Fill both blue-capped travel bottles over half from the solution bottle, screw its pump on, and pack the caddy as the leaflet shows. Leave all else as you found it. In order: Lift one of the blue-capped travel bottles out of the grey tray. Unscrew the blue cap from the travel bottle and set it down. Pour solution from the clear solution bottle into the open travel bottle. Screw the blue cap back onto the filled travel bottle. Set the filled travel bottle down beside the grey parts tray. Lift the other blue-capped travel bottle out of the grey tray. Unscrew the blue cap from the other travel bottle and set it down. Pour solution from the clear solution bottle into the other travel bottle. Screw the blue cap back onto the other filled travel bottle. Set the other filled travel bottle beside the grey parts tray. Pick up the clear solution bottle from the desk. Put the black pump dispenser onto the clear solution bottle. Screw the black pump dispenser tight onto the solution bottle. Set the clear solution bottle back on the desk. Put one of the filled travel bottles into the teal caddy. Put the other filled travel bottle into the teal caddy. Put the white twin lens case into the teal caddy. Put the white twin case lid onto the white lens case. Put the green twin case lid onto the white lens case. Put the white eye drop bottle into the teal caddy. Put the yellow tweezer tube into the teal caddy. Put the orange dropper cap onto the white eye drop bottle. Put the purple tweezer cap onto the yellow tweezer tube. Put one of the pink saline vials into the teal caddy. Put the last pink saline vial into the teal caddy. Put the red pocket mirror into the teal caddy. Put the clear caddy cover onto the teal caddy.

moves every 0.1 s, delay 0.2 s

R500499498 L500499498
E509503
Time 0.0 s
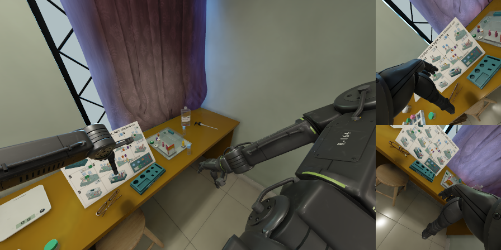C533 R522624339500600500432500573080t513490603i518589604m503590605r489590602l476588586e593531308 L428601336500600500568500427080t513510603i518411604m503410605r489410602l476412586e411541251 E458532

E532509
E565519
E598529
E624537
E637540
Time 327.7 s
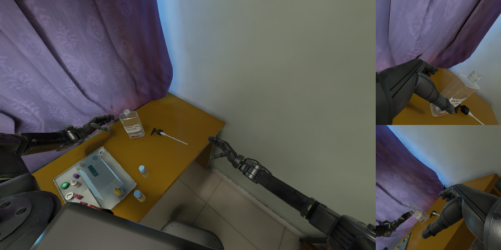C549 R527633330400497505505491599080t513490603i517589604m503589605r490590602l477586586e603607247 L401630364594525524524500403080t513511603i518412605m503411606r489410602l476412586e386568284 E514549

L537509508t500495501i500504500m500504500r500505500l500504502
L537509509500498501500t500496500i500499499m500504500r500504500l500503502
L536509509
L534508508
L533507508i500497498
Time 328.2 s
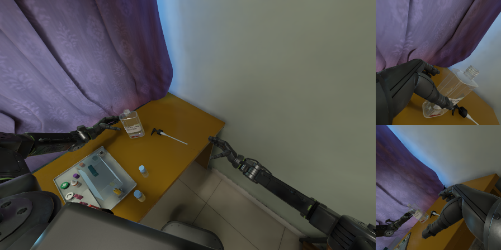C549 R527633330400497505505491599080t513490603i517589604m503589605r490590602l477586586e602607247 L411633367593526527528500404073t513504605i518421607m503416605r489417602l476417588e387569285 E514549

L529506507i500497498
L520504504t500496501i500494499m500501500
Lt500488502i500498500m500503500
Lt500501500i500498499m500500499
Li500500499m500499500
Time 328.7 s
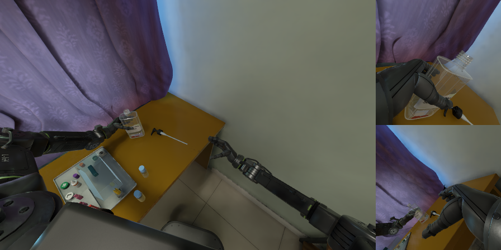C549 R527633330400497505505491599080t513490603i517589604m503589605r490590602l477586586e602607247 L424636371593526527528500404070t513502605i517420607m503418605r489418602l476419589e390571289 E514549

Li500498499
hold
Lt500496500i500501498m500504500r500504500l500503501
Lt500490500i500504498m500510500r500510500l500508502
Lt500489500i500493498m500512500r500512500l500512502
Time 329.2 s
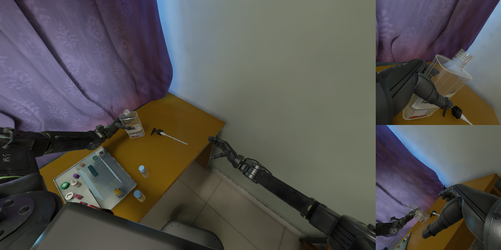C549 R527633330400497505505491599080t513490603i517589604m503589605r490590602l477586586e602607247 L425637371593526527528500404071t513503605i517420607m503418605r489418602l476419589e390571289 E514549

Lt500490500m500512500r500512500l500512500
Lt500490500m500512500r500512500l500498499
Lt500499500m500505500r500505500l500492499
Lt500496499i500505501m500501499r500495500l500495500
Lt501480497i500512502m500503498l500501500
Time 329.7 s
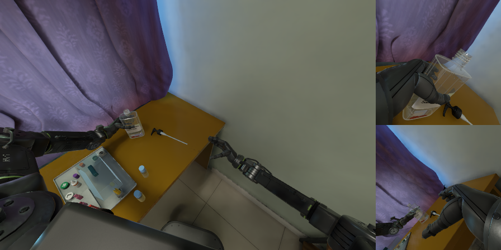C549 R527633330400497505505491599080t513490603i517589604m503589605r490590602l477586586e602607247 L425637371593526527528500404055t513491605i517413605m503433606r489433602l477432592e390571289 E514549

Lt502467493i500519503m500507498r500496500
Lt502467491i500517501m500512497r500501500l500502500
Lt502469490i500513500m501519496r500505500
Lt502468489i500509499m501520496l500502500
Lr500505499
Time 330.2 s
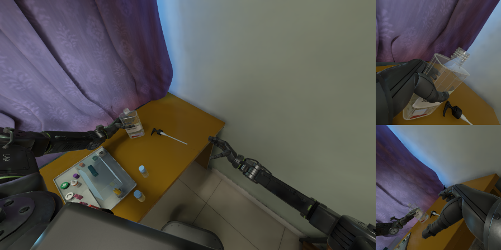C549 R527633330400497505505491599080t513490603i517589604m503589605r490590602l477586586e602607247 L425637371593526527528500404044t514486605i517428608m503430605r489429602l477428592e390571289 E514549

Lt501467489
hold
Lm500520495l500501500
Lm500516497l499500500
hold
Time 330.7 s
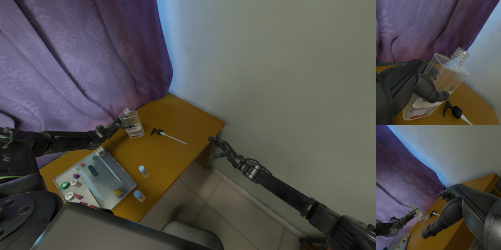C549 R527633330400497505505491599080t513490603i517589604m503589605r490590602l477586586e602607247 L425637371593526527528500404043t514486605i517429607m504431606r489431602l477431592e390571289 E514549

Ll500499500
hold
hold
hold
hold
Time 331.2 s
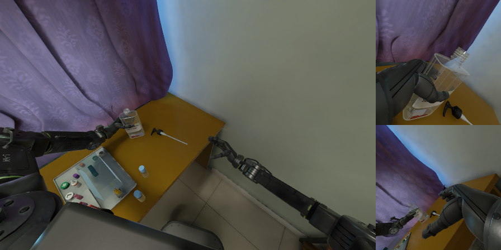C549 R527633330400497505505491599080t513490603i517589604m503589605r490590602l477586586e602607247 L425637371593526527528500404043t514486605i517429607m503430606r489431602l476430592e390571289 E514549

hold
hold
hold
R512496500501507496500 L503486498
R525492501502514491500 L508473496
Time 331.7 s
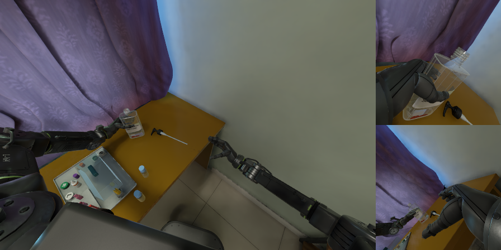C549 R527633330400497505505491599080t513490603i517589604m503589605r490590602l477586586e602607247 L425637371593526527528500404043t514486605i517429607m503430606r489431602l477430592e390571289 E514549

R540486501503522484500 L522467491500499500500
R551482500502526479500 L536469486
R560480496500527473500 L547474482500499500500
R565479492497525469500 L551478481500499500500
R567477486494520466500 L552480480
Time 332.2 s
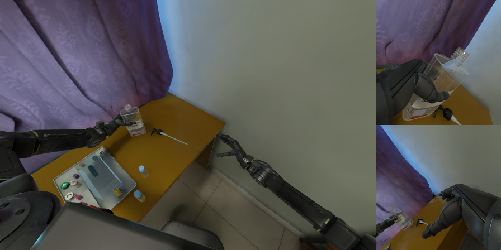C549 R539630332405513527525486596080t513490603i517589604m503589605r490590602l477586586e607607235 L431628369592526528529500404043t513486605i517429607m503430606r489431602l477430592e385566284 E514549

R566475481492514464500 L552481480500499500500
R562473476490506463500 L552481480
R556472472488499462500 L553481480500499500500e504500508
R550471468486492462500 L553481481e507500513
R545472465485487463500 L552481481500499500500e510501517
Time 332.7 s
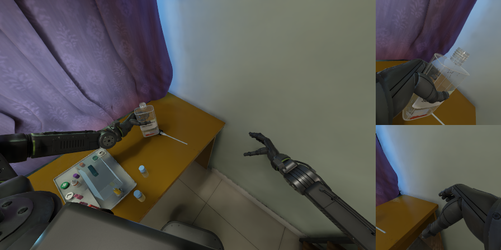C549 R568621327434559547540475588080t513490603i517589604m503589605r490590602l477586586e618595218 L453619361592526530532500405043t513486605i517429607m503430606r489431602l477430592e383564281 E514549

R539473463484482465500 L551481481
R532474462484478467500 L551481480500499500500
R525475464485476470500 L551481480
R520478467486475474500 L551481480501499500500
R516482473489478479500 L551481481501499500500
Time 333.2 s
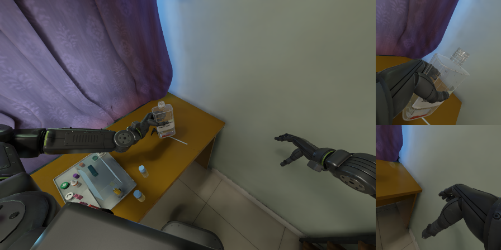C549 R588611311472594521509481598080t513490603i517590604m503589605r490590602l477586586e629561212 L477611353591526532533500406043t513486605i517429607m503430606r489431602l477430592e387565288 E514549

R512486480491483484500 L549482482500499500500e532505533
R507492488494490491500 L543484484e531503530
R503496494497495496500 L534487486500499500500e527502525
L520492491
hold
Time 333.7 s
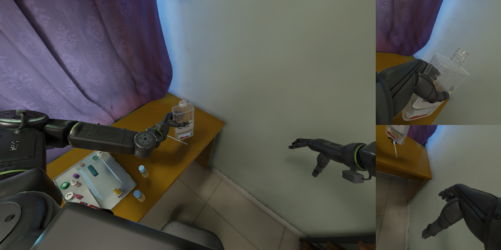C549 R596604300499600501476499597080t513490603i517590604m503589605r490590602l477586586e629553207 L499603346590526534535500406043t513486605i517429607m503430606r489431602l477430592e399567301 E514549

hold
L499499499
hold
hold
hold
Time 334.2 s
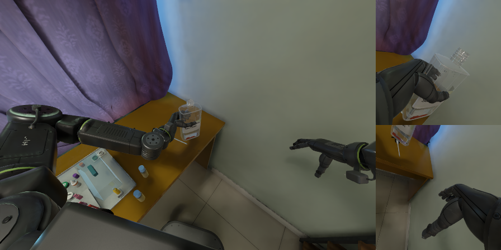C549 R596603300500600500475500597080t513490603i517590604m503589605r490590602l477586586e629553207 L504601344590526535536500407043t513486605i517429607m503430606r489431602l477430592e403568305 E514549

hold
R499499499 L498499500
hold
hold
hold
